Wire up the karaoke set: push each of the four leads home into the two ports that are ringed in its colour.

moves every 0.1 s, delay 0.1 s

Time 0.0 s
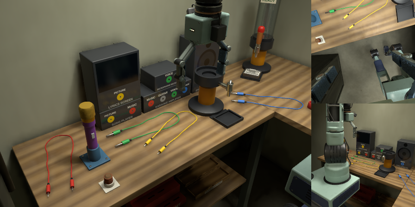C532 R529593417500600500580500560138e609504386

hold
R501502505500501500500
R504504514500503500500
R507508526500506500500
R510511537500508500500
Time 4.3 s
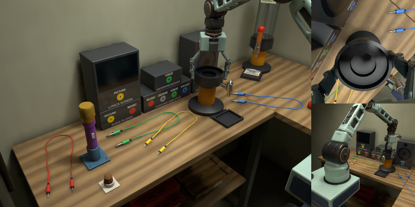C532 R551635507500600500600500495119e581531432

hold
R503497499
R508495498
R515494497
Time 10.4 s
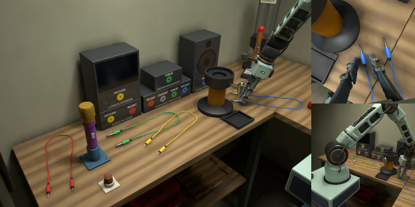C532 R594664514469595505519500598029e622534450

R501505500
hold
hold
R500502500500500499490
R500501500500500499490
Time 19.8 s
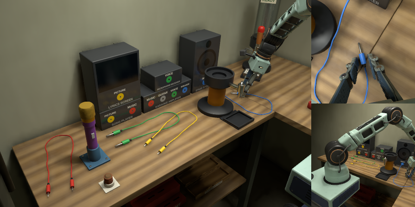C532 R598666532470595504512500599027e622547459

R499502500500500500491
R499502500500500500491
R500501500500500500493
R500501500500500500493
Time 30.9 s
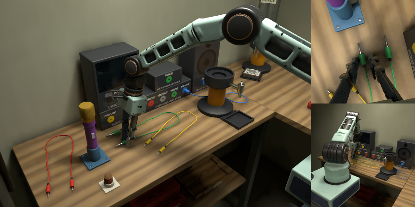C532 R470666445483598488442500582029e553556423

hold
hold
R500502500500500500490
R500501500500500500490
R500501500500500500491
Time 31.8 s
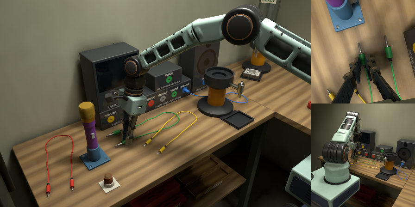C532 R470667445483598488442500582013e553556423

hold
R502491501500501500500
R505480504500504500500
R516472513501511500500
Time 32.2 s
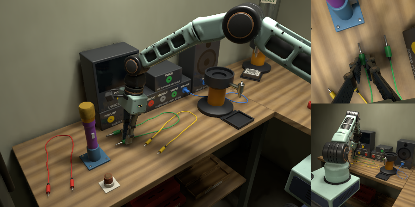C532 R471662446483598489444500583013e554553422

R528473523501519500500e519466494
R536476529501525501500
R539481532501528500500
R541486533501529499500
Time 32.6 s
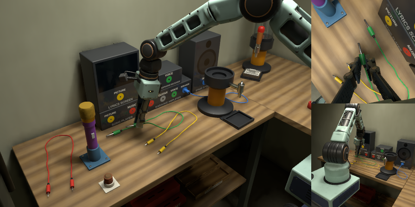C532 R483653456479598496471498596013e561541420

R541490533502529499500
R542494534502528499500
R542497534502529499500
R541502535502529499500
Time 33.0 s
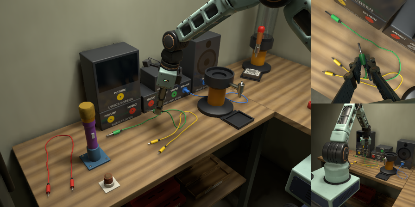C532 R504649473481598508521496598013e570530418

R539506535502529499500
R539511536502529499500
R536514536502528499500
R534516537502528499500e487515506
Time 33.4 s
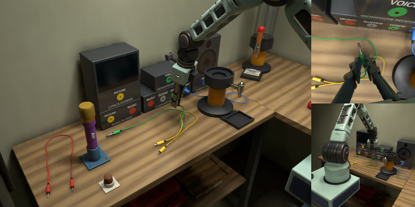C532 R519653486487598517556494582013e571530419

R529516537501525498500
R514512530501517499500
R501506522501508499500
R497501511
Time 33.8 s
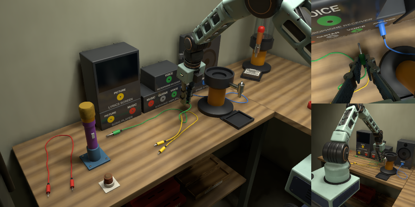C532 R528659502495598521579491560013e565539424

R499500503501500500500
hold
hold
R499500500
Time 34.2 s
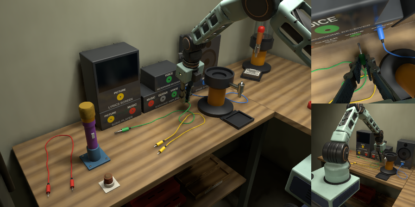C532 R527659503495597522580491560013e565540424

R498500501
R495500505
R492501508
R493501508
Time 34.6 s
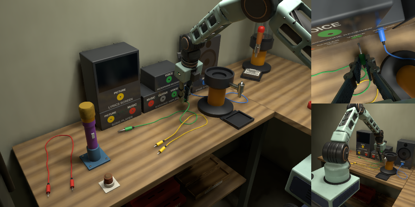C532 R525659504495598521580491560013e564542425

R494500507
R496499505
R496500505
R497500505
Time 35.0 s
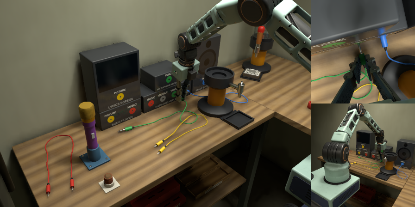C532 R524659507495598521580491560013e563544427

R496500504
R498500502
hold
hold
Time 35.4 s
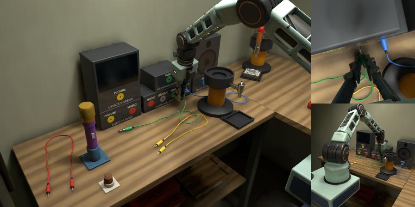C532 R523659508495597522580491560013e563545427

R499500501
R495500506500500501500
R490499511501500501500
R488499514
R487499515502499501500
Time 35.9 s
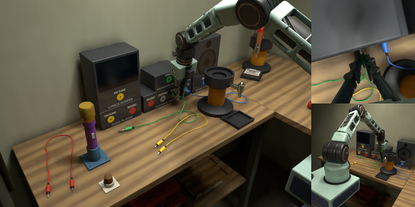C532 R521659510495598522580491560013e562547429

R486499517503499503500
R487498515503499503500
R489498513504499503500
R489498513
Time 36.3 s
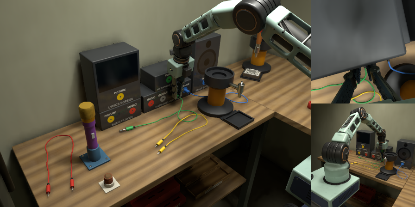C532 R519659513495598521580491560013e562551431

hold
hold
R495499505502500502500
R499499499501500501500
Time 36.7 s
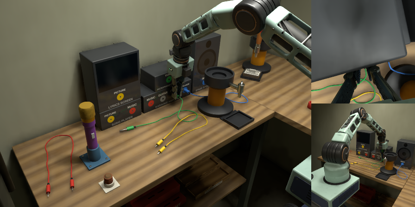C532 R519659513495598521580491560013e562550431

R500499498
hold
hold
R500499498500500500512
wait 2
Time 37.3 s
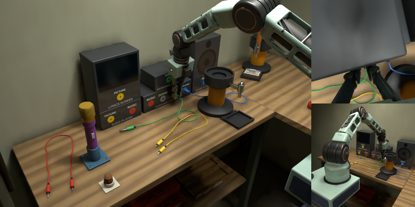C532 R519659513495598522580491560013e562549430

R500499498
hold
hold
hold
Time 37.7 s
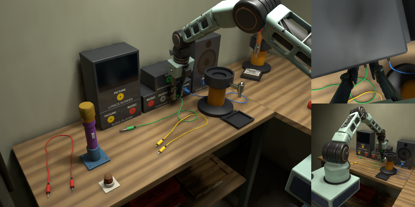C532 R519659512495598522580491560025e562549430

hold
R501490498500500500503
R500480494500498500500
R493472484500492501500
R484471475500484502500
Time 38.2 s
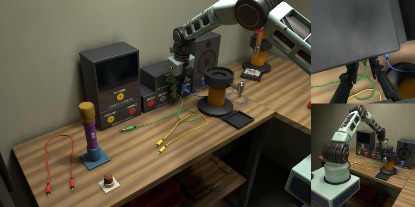C532 R519653510494597522578491562029e564543427

R476478468501477503500
R470487464500472503500
R467494464499470503500
R466498466499470503500
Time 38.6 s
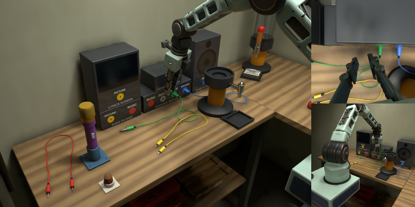C532 R508644496482597518550494586028e569534423

R465501467499470504500e502501504
R463504468498469504500
R463508469498469503500
R464510471498470503500
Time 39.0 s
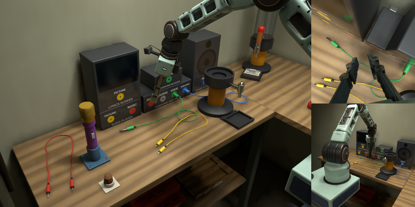C532 R494645483472596507512496599028e569536425

R465512472497471503500
R466512475497472503500
R474510480498478503500
R483507487498486502500
